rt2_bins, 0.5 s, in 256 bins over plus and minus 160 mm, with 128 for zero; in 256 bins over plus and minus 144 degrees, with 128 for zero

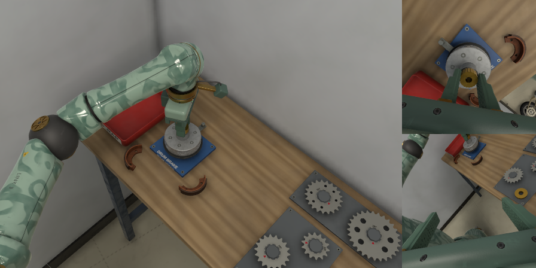R 392 -58 1081, 16 77 -62, 87 -41 -29, 110. L 602 412 921, 0 -1 -100, -79 -61 1, 28. Camera 279 -40 1673, 37 44 -82, 79 -61 3

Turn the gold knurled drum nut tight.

0 128 128 128 128 128 128 0 128 128 128 128 128 128 155
